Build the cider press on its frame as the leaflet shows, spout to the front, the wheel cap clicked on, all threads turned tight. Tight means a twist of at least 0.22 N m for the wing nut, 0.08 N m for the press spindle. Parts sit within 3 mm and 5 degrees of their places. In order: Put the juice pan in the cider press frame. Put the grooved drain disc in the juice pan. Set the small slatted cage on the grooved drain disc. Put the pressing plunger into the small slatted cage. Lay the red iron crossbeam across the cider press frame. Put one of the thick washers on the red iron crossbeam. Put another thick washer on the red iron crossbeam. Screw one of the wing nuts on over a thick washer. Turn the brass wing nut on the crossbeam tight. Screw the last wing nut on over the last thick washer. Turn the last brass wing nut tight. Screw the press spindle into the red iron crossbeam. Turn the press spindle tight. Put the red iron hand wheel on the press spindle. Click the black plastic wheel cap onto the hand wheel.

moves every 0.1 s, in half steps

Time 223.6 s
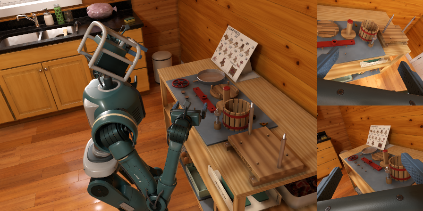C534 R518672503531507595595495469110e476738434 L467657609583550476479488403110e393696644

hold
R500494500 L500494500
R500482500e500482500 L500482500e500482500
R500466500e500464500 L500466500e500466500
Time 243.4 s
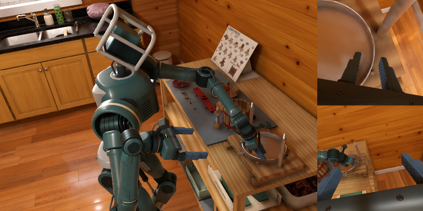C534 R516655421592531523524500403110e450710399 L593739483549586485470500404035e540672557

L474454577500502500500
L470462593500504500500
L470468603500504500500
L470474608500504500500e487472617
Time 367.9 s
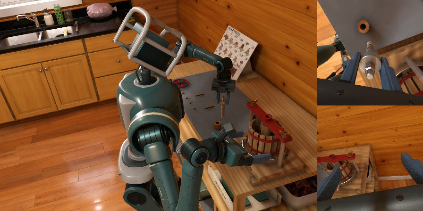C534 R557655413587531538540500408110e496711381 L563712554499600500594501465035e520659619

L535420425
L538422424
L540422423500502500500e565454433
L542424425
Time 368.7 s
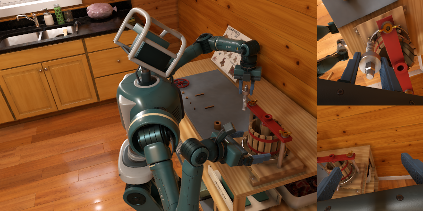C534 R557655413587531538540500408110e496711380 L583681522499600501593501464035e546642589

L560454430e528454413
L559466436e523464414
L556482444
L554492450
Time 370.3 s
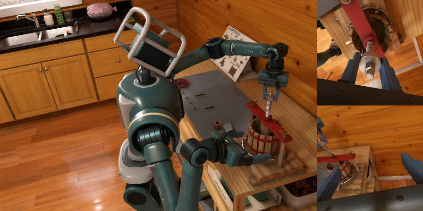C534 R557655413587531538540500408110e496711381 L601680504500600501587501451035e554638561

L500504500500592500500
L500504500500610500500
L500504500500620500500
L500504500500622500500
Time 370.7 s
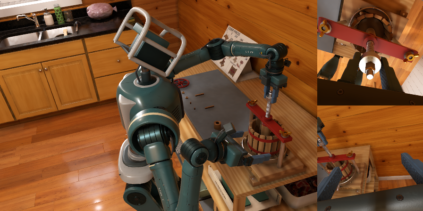C534 R557655413587531538540500408110e496711381 L601680503500600501525501403035e555639561

L499504502500624500500
L499504502500622500500
L499504502500620500500
L499504502499620502500
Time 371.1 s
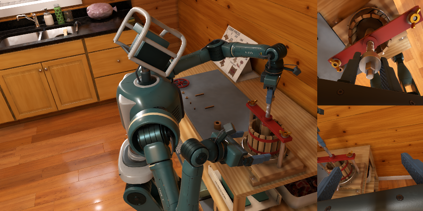C534 R557655413587531538540500408110e496711381 L601680503501600501441501419035e555641562

L499504502499622502500
L499504502499622502500
L499504502499622502500
L499504502499622502500
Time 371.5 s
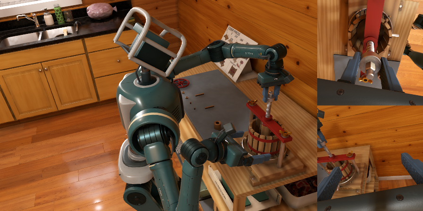C534 R557655413587531538540500408110e496711381 L601681503501600500400501496035e556643562

L501504503502620501500
L501504503502620501500
L501504503501622503500
L501504503501622503500
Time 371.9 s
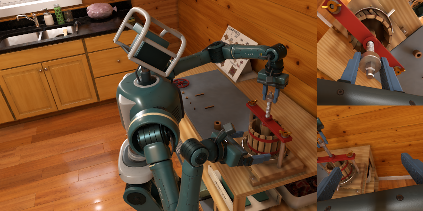C534 R557655413587531538540500408110e496711381 L601681503500600500433500575035e556644562

L501504503502622501500
L501504503502620501500
L501504503502622501500e497486501
L501502503500618500500
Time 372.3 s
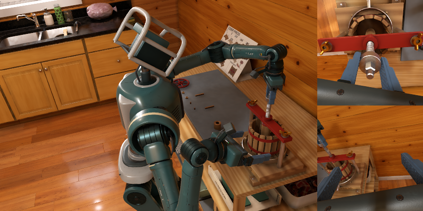C534 R557655413587531538540500408110e496711381 L601681503500600500516500599035e556644562

L501502503502604501500
L501502503502580501500
L501502503500548500500
hold
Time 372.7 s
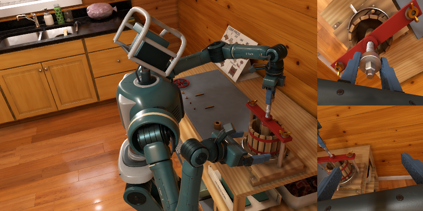C534 R557655413587531538540500408110e496711381 L601681503500600500560500580035e556643562

hold
hold
L501504503500498500510
L501504503500498500509
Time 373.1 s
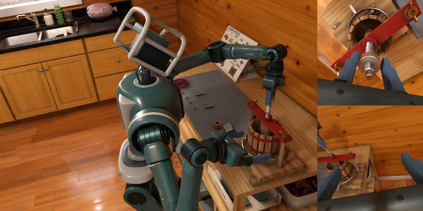C534 R557655413587531538540500408110e496711381 L601682504500600500560500580045e556643562

hold
hold
L499498497500480500500
L499498497500446500500
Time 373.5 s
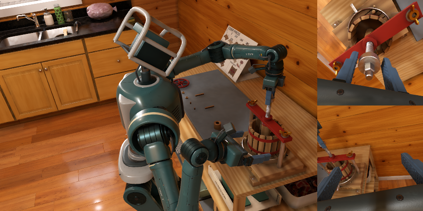C534 R557655413587531538540500408110e496711381 L601682504500600500551500586044e556644562

L499498497502414501500
L500498500502394501500
L500498500500382500500
L498498499501380498500e496486502
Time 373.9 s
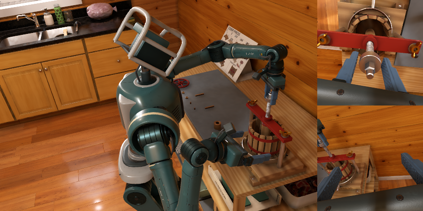C534 R557655413587531538540500408110e496711381 L601681504499600500476500597044e556643561

L499498497501380498500
L499498497500378500500
L500500500500378500500
L502500501500378500500
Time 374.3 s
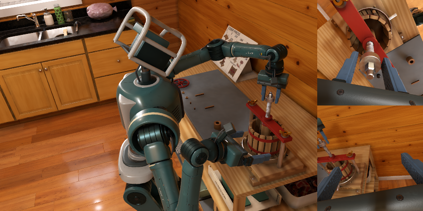C534 R557655413587531538540500408110e496711381 L601681503500600501410499543044e555640561

L500500500500378500500
L500500500500378500500
L500500500500378500500
L500500500500378500500
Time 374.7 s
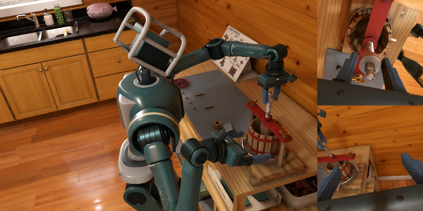C534 R557655413587531538540500408110e496711381 L601681503500600500410500457044e555639561

L500500500500380500500
L500500500500378500500
L500500500502378501500
L500500500502378501500
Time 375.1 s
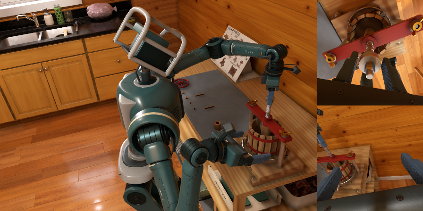C534 R557655413587531538540500408110e496711381 L601681503500600500466500406044e554638562

L498500499500378500500e496484499
L498500499501378498500
L500498500500380500500
L500500500500380500500
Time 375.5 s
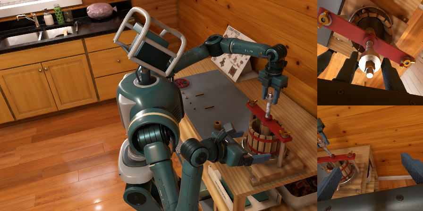C534 R557655413587531538540500408110e496711381 L601681503500600500560500420044e553635561

L500500500500384500500
L500500500502396501500
L500500500502426501460
L500500500500466500460
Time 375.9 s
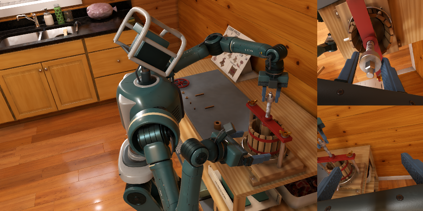C534 R557655413587531538540500408110e496711381 L601681503500600501596501472036e553633561

L500500500500492500460
hold
L500500500500520500500
L500500500500554500500
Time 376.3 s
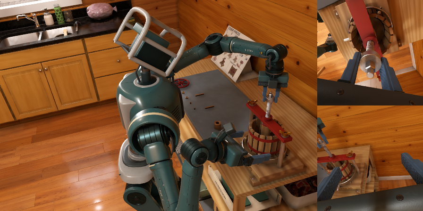C534 R557655413587531538540500408110e496711381 L601681503500600501593501464035e553633561

L500500500500588500500
L500502500500610500500
L502502501500618500500
L502502501500622500500
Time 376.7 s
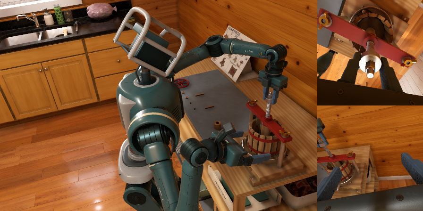C534 R557655413587531538540500408110e496711381 L601681503500600501539501408035e554635561

L503502499499620502500
L503502499499622502500
L501502498498622499500
L502502497498620499500
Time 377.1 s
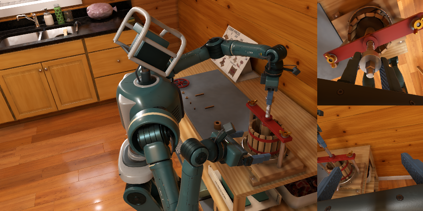C534 R557655413587531538540500408110e496711381 L601682504500600501454501411035e554638562

L502502497497620501500
L502502497497622501500
L501502496497622501500e502504501
L501502496499622502500
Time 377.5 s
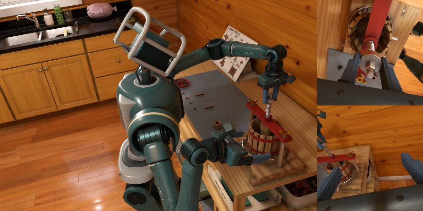C534 R557655413587531538540500408110e496711381 L601682504500600501402500480035e555640562

L501502496499620502500
L501502496499620502500
L498502496499622502500
L498502496499622502500
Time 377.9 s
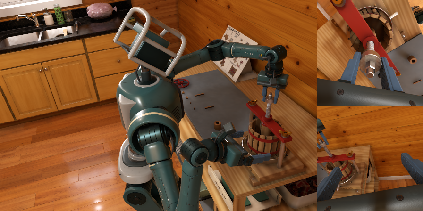C534 R557655413587531538540500408110e496711381 L601682504501600501422500563035e555641562

L498502496499622502500
L498502496501622503500
L497502498501622503500
L497502498501624503500
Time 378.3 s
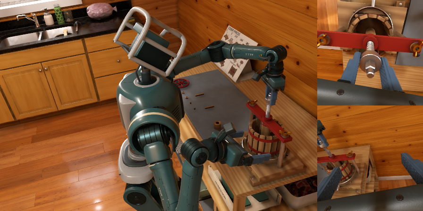C534 R557655413587531538540500408110e496711381 L602682503501600500499500600035e556643562

L497502498501616503500
L496502499501604503500
L496502499502576501500
L497502501502536501500
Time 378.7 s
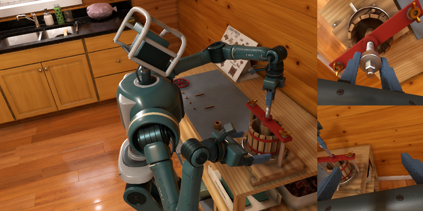C534 R557655413587531538540500408110e496711381 L601683503500600500560500580035e556644562

hold
hold
hold
L497502501502500501510
L497502501502500501509
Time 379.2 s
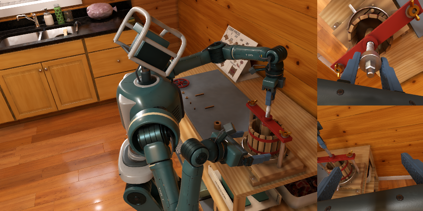C534 R557655413587531538540500408110e496711381 L601683503500600500561500579040e556644562

hold
hold
L500500500500480500500
L500500500500446500500
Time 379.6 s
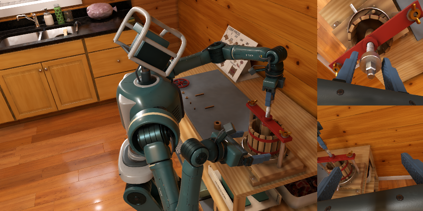C534 R557655413587531538540500408110e496711381 L601683503500600501557500582044e556644561

L500500500500414500500
L500500500500392500500
L500500500500382500500e496488502
L500498500500378500500
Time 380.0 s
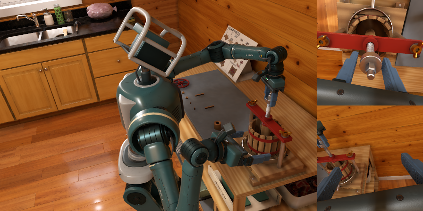C534 R557655413587531538540500408110e496711381 L601683503500600501477499597044e556643562

L500498500500378500500
L500500500500380500500
L500500500501380498500
L500500500501380498500
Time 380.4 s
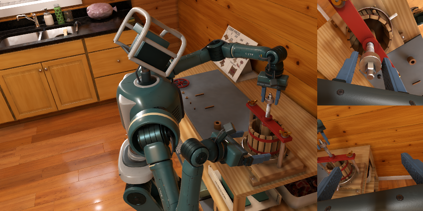C534 R557655413587531538540500408110e496711380 L601683503500600501410500544044e555641562

L500500500500378500500
L500500500500378500500
L500500500500378500500
L498500499500378500500
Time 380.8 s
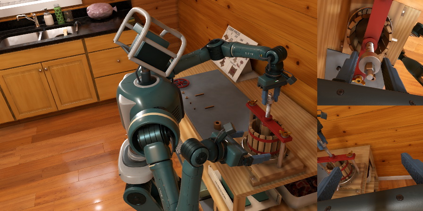C534 R557655413587531538540500408110e496711381 L601683503500600501409500458044e555640562

L500500500500380500500
L500500500500378500500
L500500500500378500500
L500500500500380500500
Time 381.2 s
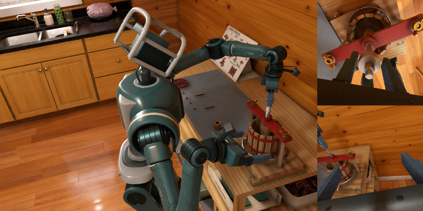C534 R557655413587531538540500408110e496711381 L601683503500600500465500406044e554639562

L500500500500380500500
L500500500500378500500
L500498500502378501500e495482497
L500498500502380501500
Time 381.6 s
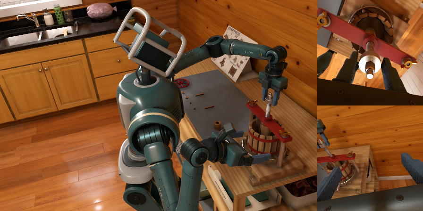C534 R557655413587531538540500408110e496711381 L601683503499600500559501420044e554636562

L501500498500384500500
L500502500500398500500
L500500500500426500460
L498498499500466500460
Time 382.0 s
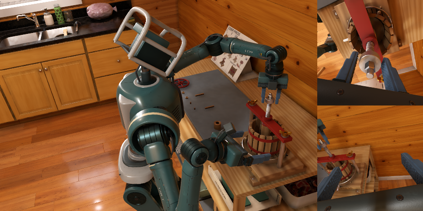C534 R557655413587531538540500408110e496711381 L601683503500600500596500471040e553634562

L498500499500492500460
L500500500500500500464
hold
hold
L500502500500520500500
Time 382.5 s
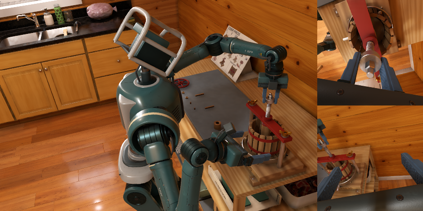C534 R557655413587531538540500408110e496711381 L601683503500600500596500470035e553634561

L500502500500554500500
L500502500500586500500
L500502500500608500500
L502502501500618500500
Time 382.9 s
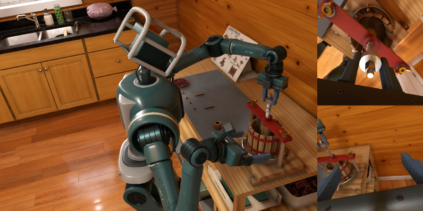C534 R557655413587531538540500408110e496711381 L601683503500600500558501419035e554636562

L502502501500622500500
L503502499500622500500
L503502499500622500500
L501502498500622500500
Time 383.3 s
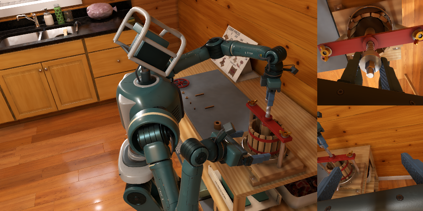C534 R557655413587531538540500408110e496711381 L601683504500600501484501401035e554638562

L502502497500624500500
L502502497500622500500
L502502497497620501500
L501504496497622501500
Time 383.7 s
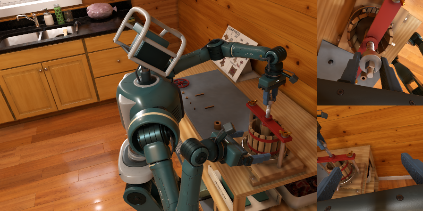C534 R557655413587531538540500408110e496711381 L601683504500600501409500460035e555640562

L501504496499622502500
L501504496499622502500
L499504494499624502500
L499504494499622502500e501502498
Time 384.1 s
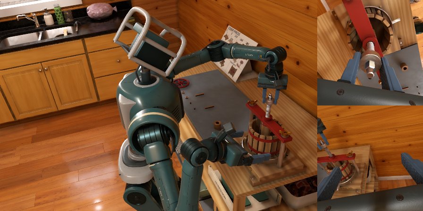C534 R557655413587531538540500408110e496711381 L601684504501600501411500546035e555642562

L498504496499622502500
L498504496499622502500
L498504496501624503500
L497504498501622503500
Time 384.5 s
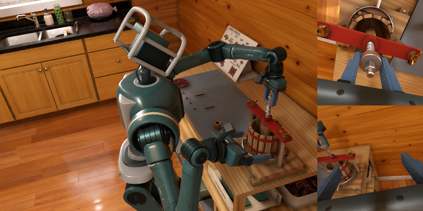C534 R557655413587531538540500408110e496711381 L601684504501600500480500598035e556643562

L497504498501620503500
L497504498501614503500
L496504499502604501500
L496504499500574500500
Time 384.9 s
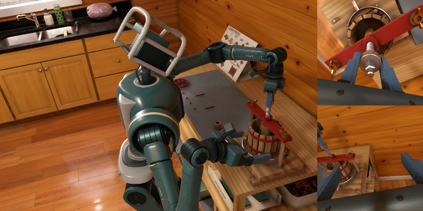C534 R557655413587531538540500408110e496711381 L601684503500600500554500584035e556644562

L497502501502536501500
L497502501
hold
hold
L497502501500500500510
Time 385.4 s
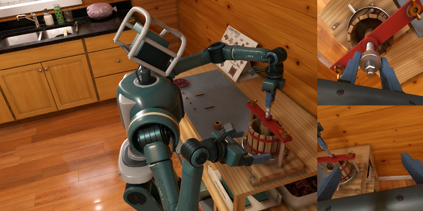C534 R557655413587531538540500408110e496711381 L601684503500600500562500579035e556645562

L497502501500500500509
hold
hold
L500500500502480501500
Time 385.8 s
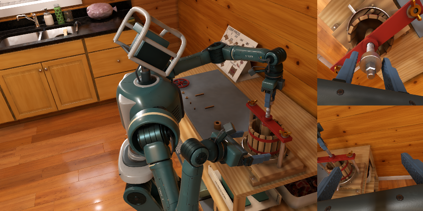C534 R557655413587531538540500408110e496711381 L601685503500600500562500578044e556645562

L500500500500446500500
L500500500500414500500
L500500500500392500500
L500500500500382500500
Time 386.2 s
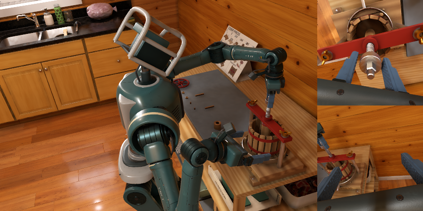C534 R557655413587531538540500408110e496711381 L601685503500600501511499599044e556644562

L498500499500380500500
L500500500500378500500
L500500500500378500500
L500500500500378500500e497488501
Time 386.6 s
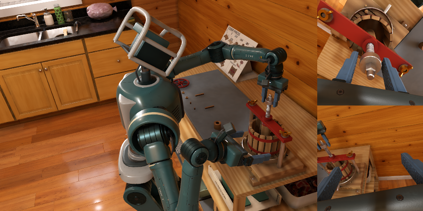C534 R557655413587531538540500408110e496711381 L601685503500600501430499572044e556643562

L500500500500378500500
L500498500500380500500
L500500500500380500500
L500500500500378500500
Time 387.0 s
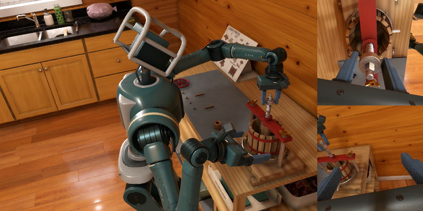C534 R557655413587531538540500408110e496711381 L601685503500600500400500492044e555641562

L500500500500378500500
L500498500500378500500
L500500500500378500500
L500500500502378501500
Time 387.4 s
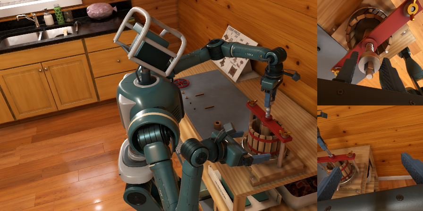C534 R557655413587531538540500408110e496711381 L601684503500600500444500417044e555640562

L500500500502380501500
L500500500501378498500
L500500500501378498500
L500500500500378500500e496484499
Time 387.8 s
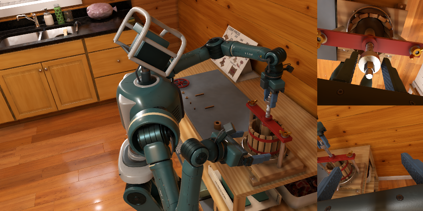C534 R557655413587531538540500408110e496711381 L601685503500600501528500404044e554638562

L501500498500378500500
L498500499500386500500
L498500499500400500500
L500500500500426500460
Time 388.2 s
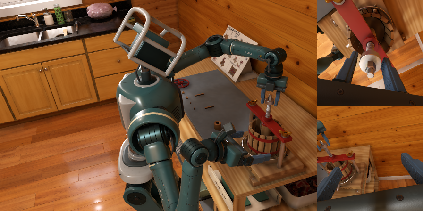C534 R557655413587531538540500408110e496711381 L601685503500600501589500455044e554635562

L500500500500464500460
L500500500500490500460
hold
L500500500500520500500
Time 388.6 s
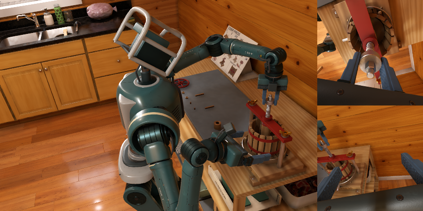C534 R557655413587531538540500408110e496711381 L601685503500600501596500471035e553635562

L500500500500554500500
L500500500500586500500
L500500500500608500500
L502500501500618500500
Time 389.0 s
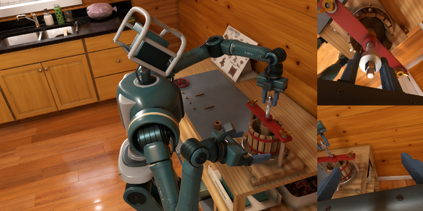C534 R557655413587531538540500408110e496711381 L601685503500600501565500424035e554637562

L503500499500620500500
L503502499500622500500
L503502499500622500500
L502502497500624500500
